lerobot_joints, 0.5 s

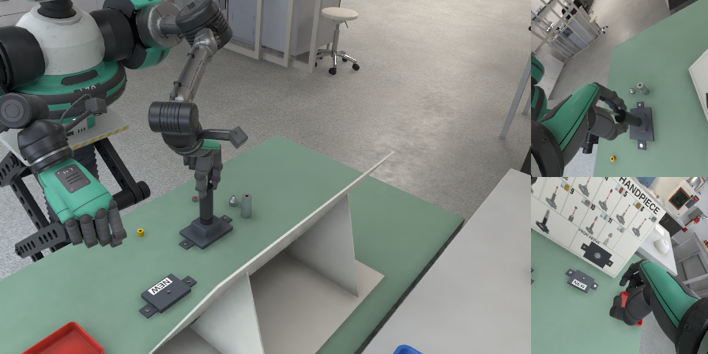R joints 100 70 -82 118 -112 69 -128, 530 -236 151, 3 7 -100, 100 0 3, 11, tips 17 28 106, 18 65 108, 7 43 74, -10 41 66, -21 39 59. L joints 117 -5 -115 59 114 -115 172, 502 12 117, 1 -1 -100, 44 -90 1, 20, tips 13 -28 124, 25 -62 126, 6 -64 125, -10 -43 56, -22 -42 51. Torso joints 220. Base. Camera 1066 -528 656, -51 66 -55, 76 64 6
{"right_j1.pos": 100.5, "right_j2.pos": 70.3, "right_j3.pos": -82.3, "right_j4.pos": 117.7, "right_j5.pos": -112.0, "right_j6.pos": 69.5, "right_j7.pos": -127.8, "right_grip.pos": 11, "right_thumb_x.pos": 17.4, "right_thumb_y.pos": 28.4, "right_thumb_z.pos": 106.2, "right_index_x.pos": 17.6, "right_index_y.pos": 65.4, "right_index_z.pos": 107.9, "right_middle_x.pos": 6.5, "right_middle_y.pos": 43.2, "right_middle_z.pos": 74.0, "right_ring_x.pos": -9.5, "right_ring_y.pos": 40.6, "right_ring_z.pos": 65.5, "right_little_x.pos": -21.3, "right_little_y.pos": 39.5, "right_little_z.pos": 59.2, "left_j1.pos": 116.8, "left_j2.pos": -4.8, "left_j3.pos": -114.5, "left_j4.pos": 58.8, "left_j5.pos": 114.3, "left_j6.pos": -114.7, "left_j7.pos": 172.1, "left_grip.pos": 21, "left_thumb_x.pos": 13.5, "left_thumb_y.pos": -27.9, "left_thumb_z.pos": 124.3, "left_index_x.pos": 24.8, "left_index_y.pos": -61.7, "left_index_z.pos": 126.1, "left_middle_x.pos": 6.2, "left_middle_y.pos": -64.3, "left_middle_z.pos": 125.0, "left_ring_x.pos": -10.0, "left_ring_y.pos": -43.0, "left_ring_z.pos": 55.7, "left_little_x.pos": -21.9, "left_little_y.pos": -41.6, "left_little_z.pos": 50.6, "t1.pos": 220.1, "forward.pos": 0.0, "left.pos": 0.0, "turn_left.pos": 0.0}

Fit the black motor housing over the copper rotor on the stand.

{"right_j1.pos": 100.5, "right_j2.pos": 70.2, "right_j3.pos": -82.2, "right_j4.pos": 117.7, "right_j5.pos": -112.0, "right_j6.pos": 69.5, "right_j7.pos": -127.8, "right_grip.pos": 12, "right_thumb_x.pos": 17.3, "right_thumb_y.pos": 28.1, "right_thumb_z.pos": 106.7, "right_index_x.pos": 17.5, "right_index_y.pos": 65.5, "right_index_z.pos": 108.0, "right_middle_x.pos": 6.5, "right_middle_y.pos": 43.2, "right_middle_z.pos": 74.1, "right_ring_x.pos": -9.5, "right_ring_y.pos": 40.6, "right_ring_z.pos": 65.6, "right_little_x.pos": -21.0, "right_little_y.pos": 39.3, "right_little_z.pos": 58.6, "left_j1.pos": 124.9, "left_j2.pos": 6.9, "left_j3.pos": -113.7, "left_j4.pos": 90.9, "left_j5.pos": 90.8, "left_j6.pos": -97.1, "left_j7.pos": 135.7, "left_grip.pos": 5, "left_thumb_x.pos": 17.3, "left_thumb_y.pos": -46.0, "left_thumb_z.pos": 119.2, "left_index_x.pos": 22.6, "left_index_y.pos": -52.6, "left_index_z.pos": 123.5, "left_middle_x.pos": 6.3, "left_middle_y.pos": -56.3, "left_middle_z.pos": 122.1, "left_ring_x.pos": -10.2, "left_ring_y.pos": -43.2, "left_ring_z.pos": 55.6, "left_little_x.pos": -21.3, "left_little_y.pos": -41.2, "left_little_z.pos": 50.9, "t1.pos": 220.0, "forward.pos": 0.0, "left.pos": -0.1, "turn_left.pos": 0.0}
